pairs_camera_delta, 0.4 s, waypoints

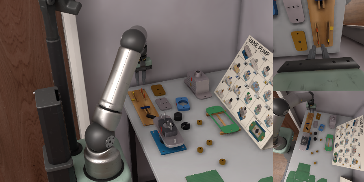R 22 -48 2044, 5 84 54, -96 18 -19, 20. Base. Camera 1993, -5 -84 -54

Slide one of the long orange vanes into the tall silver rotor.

position x=+3 y=+29 z=+17 rotation rx=+0.0 ry=-0.4 rz=-0.2 | base forward=+0 left=+0 turn_left=+0.0
